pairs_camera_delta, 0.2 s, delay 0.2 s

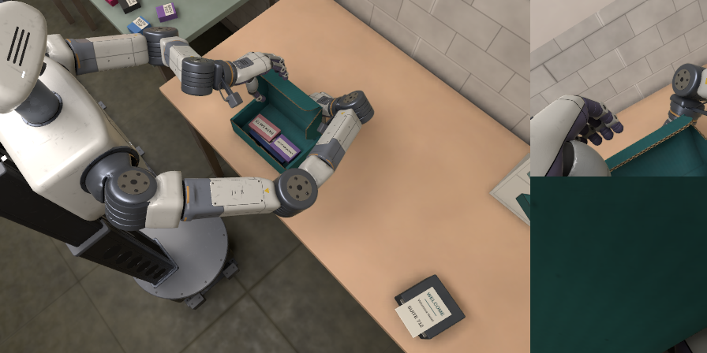R 138 -175 1228, -13 37 92, -67 -72 20, 55, tips 15 12 124, 21 82 125, 4 82 125, -13 83 122, -27 85 110. L 19 -230 998, 44 28 86, -69 72 12, 62, tips 15 -8 125, 21 -85 125, 4 -85 125, -13 -86 121, -27 -88 109. Camera 1933, -7 -38 -92

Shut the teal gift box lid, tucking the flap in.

R: position x=+0 y=+0 z=+0 grip=+1 thumb thumb_x=+0 thumb_y=+0 thumb_z=+0 index index_x=+0 index_y=+0 index_z=+0 middle middle_x=+0 middle_y=+0 middle_z=+0 ring ring_x=+1 ring_y=+1 ring_z=+0 little little_x=+0 little_y=+1 little_z=+0 | L: position x=+26 y=-24 z=-5 rotation rx=-7.5 ry=-15.6 rz=+4.5 grip=-1 thumb thumb_x=+0 thumb_y=+0 thumb_z=+0 index index_x=+0 index_y=+0 index_z=+0 middle middle_x=+0 middle_y=+0 middle_z=+0 ring ring_x=+0 ring_y=+0 ring_z=+0
